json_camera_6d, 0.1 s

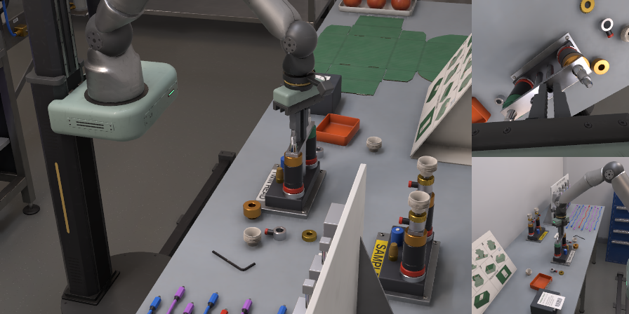R 139 -50 1737, 4 87 50, -76 35 -55, 8. Base. Camera 999, -4 -86 -50
{"arm": {"position": [0.139, -0.050, 1.737], "rotation": [0.649, 0.357, -0.671, -0.759, 0.351, -0.548], "gripper": 0.008}, "base": [0.000, 0.000, 0.000]}

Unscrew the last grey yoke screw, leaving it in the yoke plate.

{"arm": {"position": [0.138, -0.050, 1.738], "rotation": [0.936, 0.142, -0.322, -0.349, 0.481, -0.804], "gripper": 0.000}, "base": [0.000, 0.000, 0.000]}
